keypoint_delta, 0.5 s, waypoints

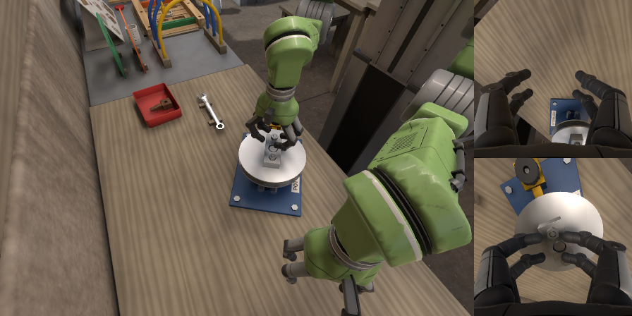R 90 469 407, 1 100 0, 86 -1 -51, 26, tips 18 -21 130, 18 21 131, -18 20 130, -18 -20 130. L 138 441 86, 0 100 0, -99 0 16, 69, tips 18 42 146, 18 -43 147, -18 -43 146, -18 43 146. Base. Camera 1416, 0 80 60, 100 0 0

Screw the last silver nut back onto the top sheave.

R520500501503500454493500546t500500500i500500500m500500500r500500500 L500500500495500501504500499t500500500i500499500m500500500r500500500 B500500500
